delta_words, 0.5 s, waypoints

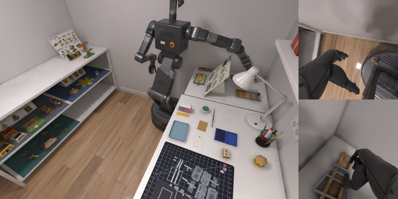R 994 903 1285, 3 99 10, 91 1 -42, 20, tips 17 22 106, 17 72 108, 6 43 74, -10 40 66, -22 39 60. L 0 1022 1656, 16 85 -51, 39 -53 -75, 96, tips 15 12 123, 21 -106 124, 4 -106 125, -13 -107 122, -28 -104 102. Base. Camera 1710, -4 67 74, 100 6 0

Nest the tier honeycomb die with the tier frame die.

R left 1 down 38 away 3 tipnear 1 cw 1 open 1t500500500i500500500m500500500r500500500l500500500 L near 1 tipaway 0 B500500500
